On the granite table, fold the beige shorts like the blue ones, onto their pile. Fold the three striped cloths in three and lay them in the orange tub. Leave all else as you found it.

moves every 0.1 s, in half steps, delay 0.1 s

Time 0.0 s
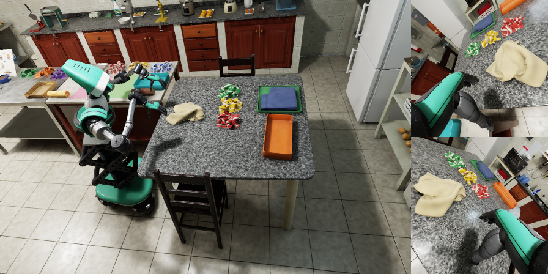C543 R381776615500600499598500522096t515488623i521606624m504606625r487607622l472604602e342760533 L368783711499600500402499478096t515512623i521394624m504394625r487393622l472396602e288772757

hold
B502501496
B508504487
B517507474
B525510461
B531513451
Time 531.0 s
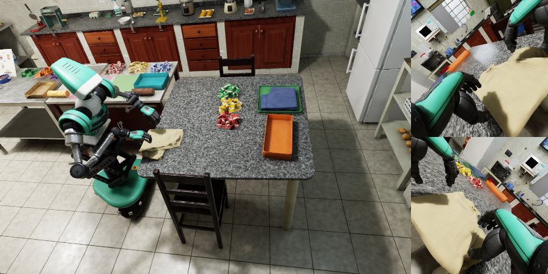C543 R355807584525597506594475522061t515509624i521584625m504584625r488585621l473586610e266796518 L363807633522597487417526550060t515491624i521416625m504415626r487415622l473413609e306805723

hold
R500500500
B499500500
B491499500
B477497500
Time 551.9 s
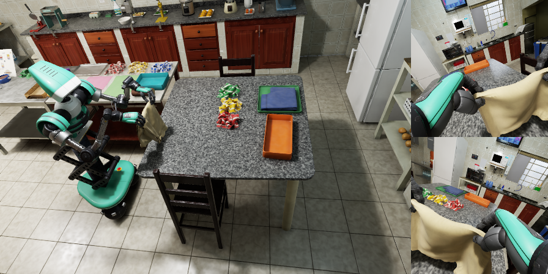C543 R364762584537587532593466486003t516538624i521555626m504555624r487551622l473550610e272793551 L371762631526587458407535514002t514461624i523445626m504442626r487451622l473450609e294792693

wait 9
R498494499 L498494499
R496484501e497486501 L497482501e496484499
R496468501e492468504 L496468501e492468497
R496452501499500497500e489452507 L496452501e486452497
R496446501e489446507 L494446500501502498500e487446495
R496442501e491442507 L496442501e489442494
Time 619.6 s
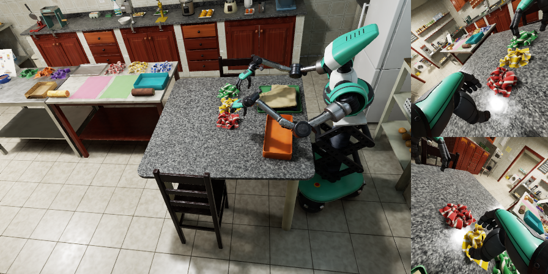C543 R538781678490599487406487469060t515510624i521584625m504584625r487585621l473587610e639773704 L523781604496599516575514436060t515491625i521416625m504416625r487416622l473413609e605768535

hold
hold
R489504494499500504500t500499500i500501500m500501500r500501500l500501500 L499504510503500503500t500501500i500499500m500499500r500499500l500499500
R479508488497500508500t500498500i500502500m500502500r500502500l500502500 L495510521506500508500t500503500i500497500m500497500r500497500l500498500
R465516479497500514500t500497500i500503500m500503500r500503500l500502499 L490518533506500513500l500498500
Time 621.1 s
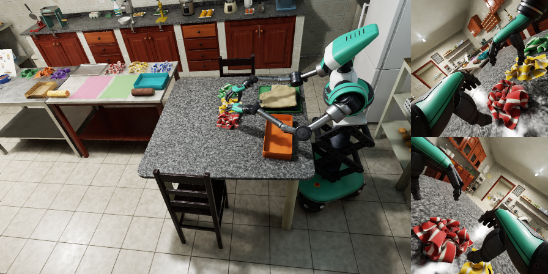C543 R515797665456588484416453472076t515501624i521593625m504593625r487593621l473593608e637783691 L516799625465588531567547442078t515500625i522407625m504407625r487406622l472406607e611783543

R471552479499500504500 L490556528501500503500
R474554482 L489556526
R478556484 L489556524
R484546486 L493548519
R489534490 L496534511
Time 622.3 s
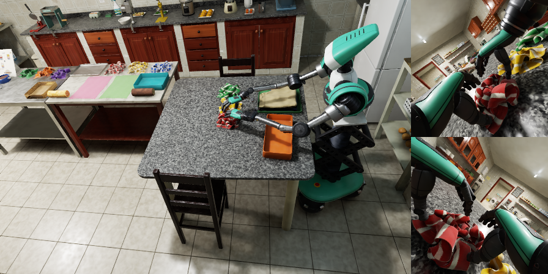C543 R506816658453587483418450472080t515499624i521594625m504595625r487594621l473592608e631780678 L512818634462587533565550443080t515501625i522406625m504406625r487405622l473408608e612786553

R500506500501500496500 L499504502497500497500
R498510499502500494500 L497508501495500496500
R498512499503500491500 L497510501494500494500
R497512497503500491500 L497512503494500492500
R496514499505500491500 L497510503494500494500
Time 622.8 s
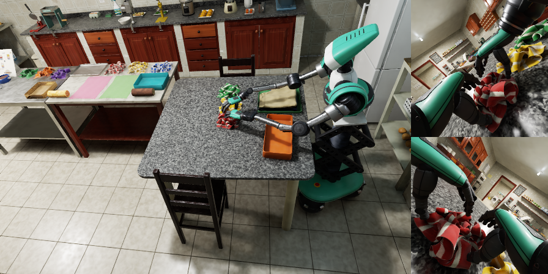C543 R505818658456589485416454472080t515499624i521594625m504595625r487594621l473592608e629778677 L512820634465589530567546441080t515501625i522406625m504406625r487405622l473408608e611784555

R496514499505500491500 L497512503494500494500
R498514499503500491500 L497510503494500494500
R498510499503500492500 L497508503494500494500
R498508499 L499506502
R499502497501500498500 L500502500
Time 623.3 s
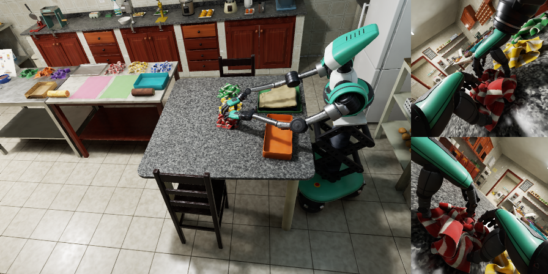C543 R505822658464592487413462470080t515499624i521594625m504595625r487594621l473592608e625770672 L511823635471592526569539439080t515501625i522406625m504406625r487405622l473408608e609781559

hold
R500498500
hold
L500500500
hold
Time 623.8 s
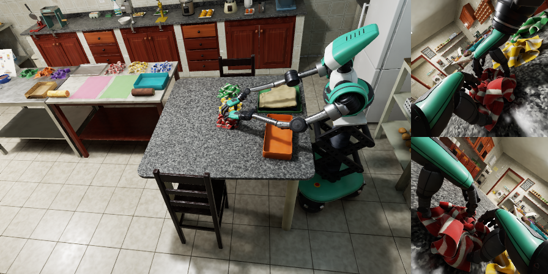C543 R505823658464593488412462470080t515499624i521594625m504595625r487594621l473592608e623767670 L511824635471593525569538439080t515501625i522406625m504406625r487405622l473408608e609781559

L500500500
R501502498 L500500500
R501504498 L500502500
R502504501
R501502503 L500502500
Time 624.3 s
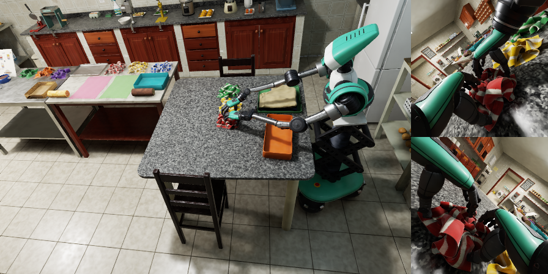C543 R505823658464593488412462470080t515499624i521594625m504595625r487594621l473592608e623766670 L511824635471592525569538439080t515501625i522406625m504406625r487405622l473408608e609781560

R502504501 L502504501
hold
R502506501 L501504498
R504504501 L500502494
R507504498t501499500 L504502489
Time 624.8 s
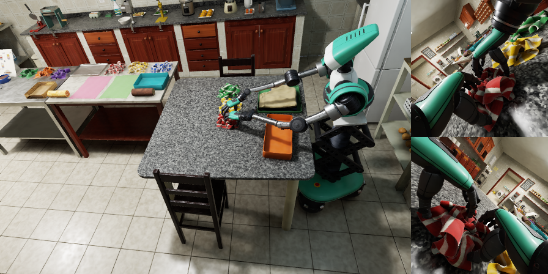C543 R505824658464593488412462470079t515500624i521594625m504595625r487594621l473592608e623766669 L511825635471592525569538439080t515501625i522406625m504406625r487405622l473408608e609781560

R515504495 L507502481
R522504493t501498500 L509502476
R524504492500500500500t501497500 L511504474
R524504492 L509502474
R524504492t501496500 L509504474
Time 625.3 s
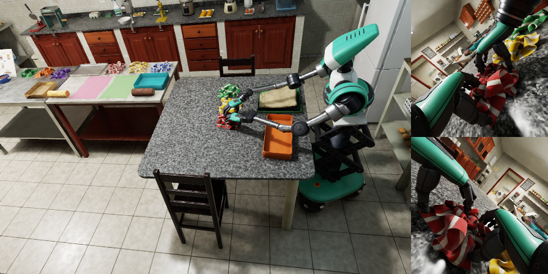C543 R509824656465593488412463470079t515501625i521594625m504595625r487594621l473592608e629777676 L513826630471592525569538439080t515500625i522406625m504406625r487405622l473408608e611784554

R524504494 L510504472
R524506494 L510504472
R524506494t501497499 L509504474499500497500
R522506491 L509502474t500502499
R522506493t501496499 L511502474500500500500t500503499
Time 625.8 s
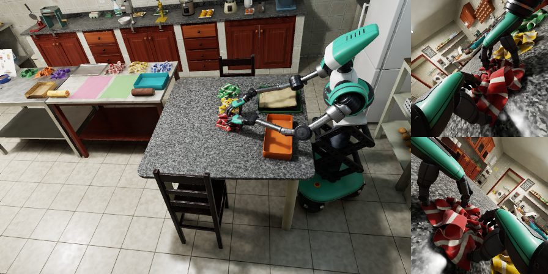C543 R515824655465593488412463470079t515500625i521594625m504595625r487594621l473592608e635785681 L516826623472593525570537439078t515499625i522406625m504406625r487405622l473408608e613786547

R524504492 L510504472
R524504492 L510502472
R524504494 L509502474t500503500
R522506493 L509502474
R522506493 L509502474t500503500
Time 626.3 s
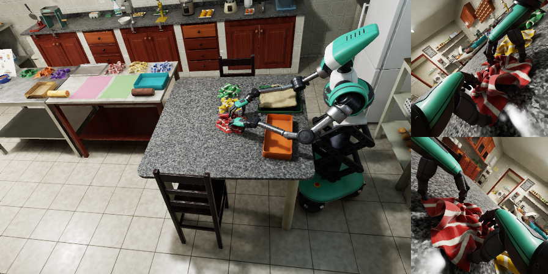C543 R520824653464593488412462470080t515499624i521594625m504595625r487594621l473592608e640790684 L518826616472593525570538439079t515500624i522406625m504406625r487405622l473408608e616788540

R522506493 L510504472
R524504492 L509504474
R524506492500502500500 L509504474
R522506493 L509504474
R522506493 L510502472
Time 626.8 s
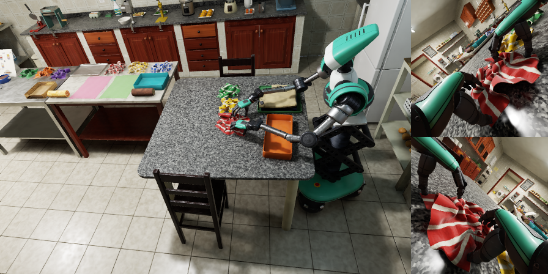C543 R526824651464593488412462470080t515499624i521594625m504595625r487594621l473592608e644794686 L521826609472593525570537439080t515500625i522406625m504406625r487405622l473408608e618789534

R522504491 L510502472
R522504491t502497500 L509504474t499503499
R519506494 L507504479
R514506496 L505502485
hold
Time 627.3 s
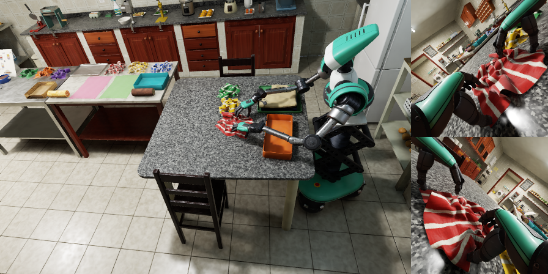C543 R531824649464593488412462470080t515499624i521594625m504595625r487594621l473593608e649797687 L524826603472593525570537439080t515501624i522406625m504406625r487405622l473408608e621789528

R503506499
L500502500
Lt500501500
Rt501497499
R503504499 L498502499
L498502495t500501501
R504504499 L498502489
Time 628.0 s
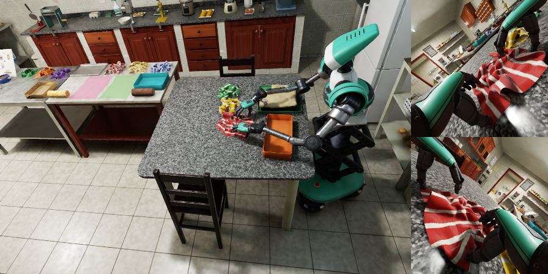C543 R531824649465593488412463470081t515499624i521594625m504595625r487594621l473593608e649797687 L524826602472593525570537439081t515501624i522406625m504406625r487405622l473408608e622789527

R504504499 L498502482
R506504500t500498500 L499502478
L498502476t499502499
R506506500 L498502476
R506506500t500498500 L497502478
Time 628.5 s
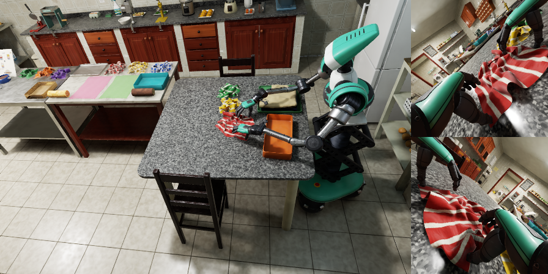C543 R532824649464593488412463470081t516499624i521594625m504595625r487594621l473593608e650798687 L524826597472593525570537439080t515500625i522406625m504406625r487405622l473408608e623788524

R506506500 L497502478
R506504500t500497500 L497502478
L499502480
R504506499 L500502483
L500502489
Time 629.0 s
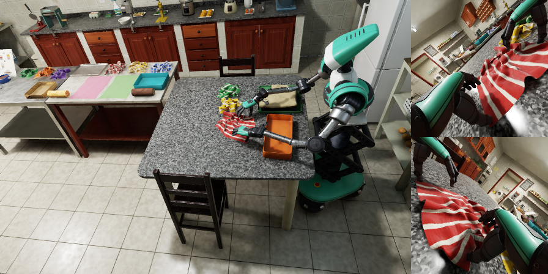C543 R534824649464593488412463470080t515500625i521594625m504595625r487594621l473593608e651798688 L523826592472593525570537439080t515501624i522406625m504406625r487405622l473408608e624787521

hold
hold
R502502501t500497500i500498500m500499500r500498500l500501500 L501500498t499500500i499501500m500501500r500501500l500498499
R504500501498502499500t500502500i500497500r500495500l500498501 L501496496t500496500i499502500r500506500l500501501
R506500502t501516501i500491501m500495500r500494500 L503496497499498502500t501483501i499509501m501504500
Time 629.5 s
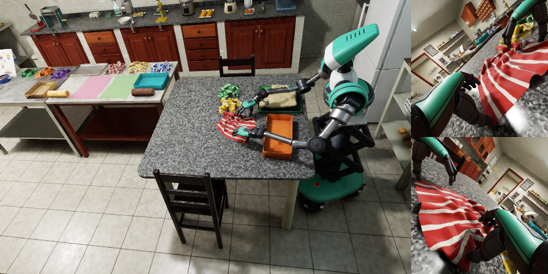C543 R534824649464593488412463470080t515500625i521594625m504595625r487594621l473593608e651798688 L523826590472593525570537439080t515501624i521406625m504406625r487405622l473408608e624787520

R506502500500502500500t500503499i500495500l500496501 L503498497t500496500i500504500m500504500r500503500l499502501
R506502502t500501499i500495500m500495500r500497500 L505500498498498499500t500497500i500504500m500505500r500503500
R506502502501502498500t500499499i500497500m500495500r500495500l500496500 L503500497499500497500t499500499i501502499m500505500r500505500l500504501
R506502502502504494500t500504500i500496500m500495500 L503504499498500495500i500503500m500505500l500503500
R506504502503502492500t500505500i500495500m500495500r500495500l499495500 L503504497496498494500t500497500i500504500m500505500r500505500l500503500
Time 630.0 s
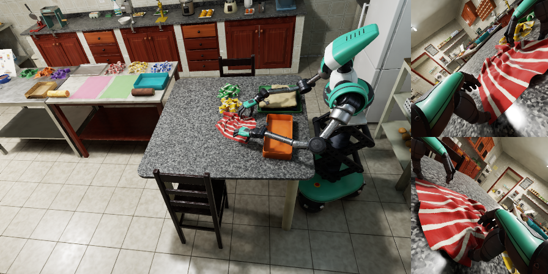C543 R535824649465593489411463472067t515506624i521586625m504588625r487587621l473588609e653799688 L524826589472593523571536439065t515492625i521413626m504412625r487412622l473411609e625787519

R504504501503502492500t500505500i500496500m500495500r500496500 L503504499494498494500t500497500i500505500m500505500l500503500
R506504502503502491500t500504500i500495500m500495500r500495500l500495500 L503502499494500494500t501491500i500505500m500502500r500505500l500504500
R506504500504502489500t500504500i500496500m500495500 L503504499493500491500t500499500i500501500m500502500r500502500l500501500
R504504501504502489500t500504500i500495500m500495500r500495500l500495500 L504504499493498491500t500496500i500505500m500505500r500505500l500503500
R504504501502502488500t500504500i500496500m500495500 L504504499493498491500t500498500i500505500r500504500l500504500
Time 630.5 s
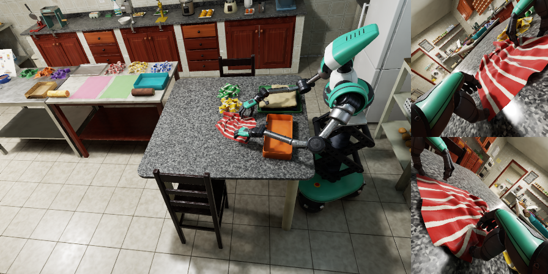C543 R537825650472595492408470473053t515512624i521580625m504581625r487580621l473582609e651798688 L525827589477595519573530438053t515486624i521419625m504417626r487419622l473417610e623786520

R504502501502502488500t500504500i500495500m500495500r500495500l500495500 L503502499491500490500t500496500m500505500r500505500l500504500
R506502500505502487500t500504500i500496500m500495500r500496500 L503504499491500488500t500496500i500504500m500505500r500504500l500503500
R504504499505502485500t500504500i500495500m500495500r500495500l500495500 L503504499491498488500t500495499i500503499m500502499r500505500l500506500
R504504501503502484500t500504500i500496500m500495500r500496500 L503504499489498488500t501482496i500510498m500505498r500504500
R504504501503502484500t500504500 L503504499489500488500t500497500i500504500m500504500l500502500
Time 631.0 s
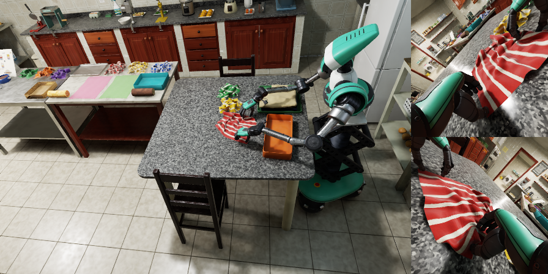C543 R538826650484599496405483474039t515519624i521572625m504573625r487573621l473575609e648796686 L526828588487598511576517437041t515481624i521425625m504425625r487425622l473422609e621784522

R502502501503502484500t500504500 L500502500489500488500t500493499i500504500m500503500l500501500
R500502500505502485500t501511498i500493499m500497499r500495500l500495500 L501502503489500488500t501483495i500510498m500507499
R498500499504502489500t502524493i500486496m500493498r500493500l500493500 L499500502493500491500t500501500i500500501m500501500
Rt502527491i500484495m500491497r500493500l500493500 Lt499509502i500496501m500499501
Rt501513496i500492498m500494499r500495500l500495500
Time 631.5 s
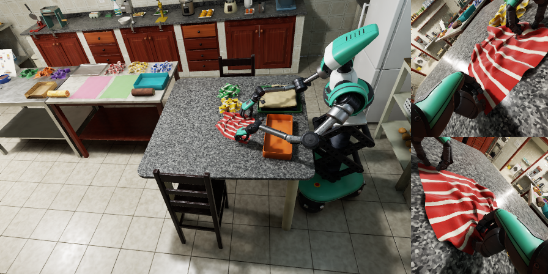C543 R539827651497600499403496476019t516532622i521563624m504567624r487566622l472569609e643793684 L526829588497600502577504437014t516463621i521436624m504432624r487428622l473426609e617782526

Rt499498502i500499501r500495500l500495500
Rt499494503i500500501m500500501
Rt499496502i500498500m500499501r500496500l500496500 L500500500
Rr500497500l500497500
Rt500497501i500500501l500497500
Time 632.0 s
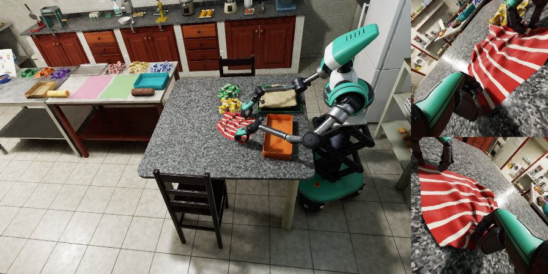C543 R539827650497600499403497476006t516538622i521557623m504561624r487559622l472561609e643793684 L526829588497600502577504437034t514478624i521429625m504429625r487428622l473426609e617782526

Rt500496501r500498500
Rt500495502i500501501m500500501
Rr500498500l500499500
Rt500497501l500499500
Rm500499500l500498500
Rr500499500
